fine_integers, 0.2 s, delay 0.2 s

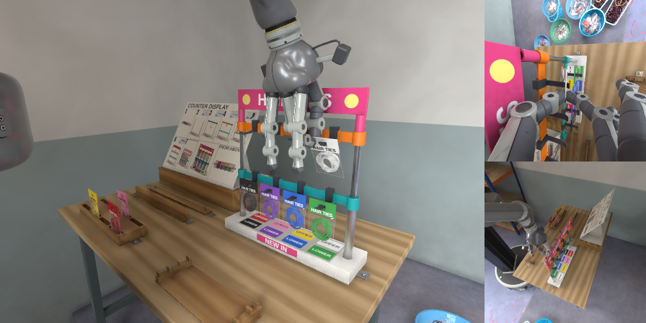R 503 -334 289, 26 -28 -92, -81 45 -37, 0, tips 0 -11 175, 30 100 175, 0 9 177, -30 96 176. Base. Camera -41 -343 375, 93 26 -25, 26 -96 -1
50346,-33416,28912,-14911,25964,-5851,0,0,-1111,17519,3034,9958,17464,0,859,17748,-3034,9579,17595,0,0,0

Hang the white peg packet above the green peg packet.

51790,-34103,28686,-13816,24490,-8432,0,0,-53,17046,3034,9960,17463,0,-687,16981,-3034,9544,17611,5,-1,-1
